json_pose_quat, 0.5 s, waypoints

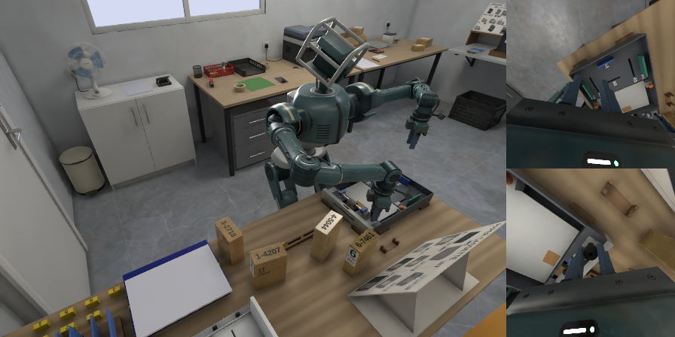R 451 -49 871, 0 0 -100, 77 -64 0, 25. L 297 314 991, 0 0 -100, 76 -65 0, 35. Base. Camera 879 -807 1673, -70 38 -61, 49 87 -2
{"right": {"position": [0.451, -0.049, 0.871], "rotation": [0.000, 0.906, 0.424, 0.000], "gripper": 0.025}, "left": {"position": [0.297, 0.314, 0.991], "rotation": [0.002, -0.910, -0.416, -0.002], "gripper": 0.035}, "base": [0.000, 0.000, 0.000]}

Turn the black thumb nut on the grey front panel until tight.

{"right": {"position": [0.450, -0.049, 0.871], "rotation": [0.001, 0.997, -0.077, 0.000], "gripper": 0.000}, "left": {"position": [0.298, 0.314, 0.991]}}
